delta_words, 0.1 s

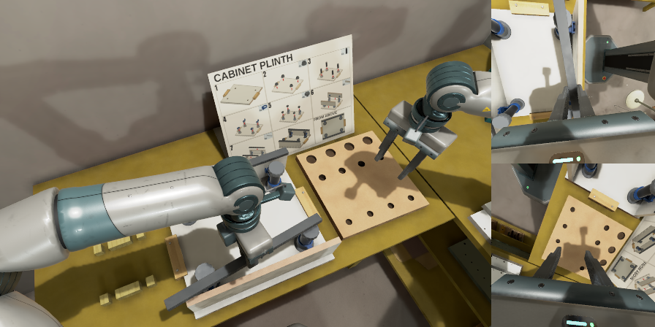R 360 638 403, 0 100 0, -63 0 78, 60. L -1 651 179, 7 99 -14, 49 -15 -86, 20. Base. Camera 817, -1 84 54, 100 1 0

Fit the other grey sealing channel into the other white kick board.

R right 0 L right 40 down 23 near 9 tipnear 1 cw 7 tipright 1 close 20 B500500500
